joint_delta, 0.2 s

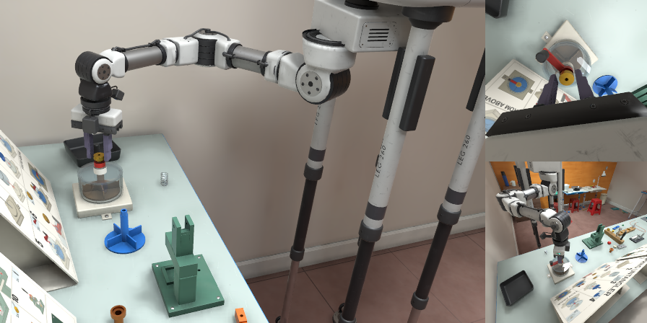R joints 62 88 -88 94 88 -92 154, 766 -136 139, 1 0 -100, -85 52 -1, 34. Torso joints 637. Base. Camera 870 985 743, -36 -80 -48, -93 36 8

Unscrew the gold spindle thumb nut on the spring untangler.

R500500500500500500500466 B500500500
